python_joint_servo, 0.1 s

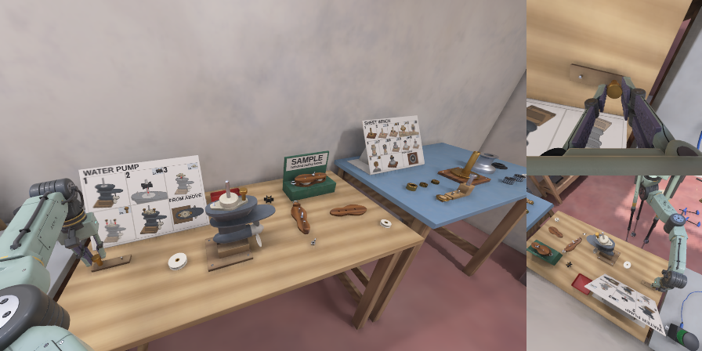R joints -57 93 86 43 -89 -95 -4, 788 407 838, 0 0 -100, -31 95 0, 24. Torso joints 618. Base. Head -14 29. Camera 244 -22 1374, 85 -21 -49, -24 -97 0
arm.servo_j([-0.999, 1.616, 1.502, 0.744, -1.553, -1.651, -0.063])
arm.gripper.move(0.024)
torso.move(0.618)
base.move(0.000, 0.000, 0.000)
head.move(-0.246, 0.512)

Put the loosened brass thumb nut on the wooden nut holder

arm.servo_j([-1.000, 1.616, 1.502, 0.745, -1.552, -1.651, -0.063])
arm.gripper.move(0.039)
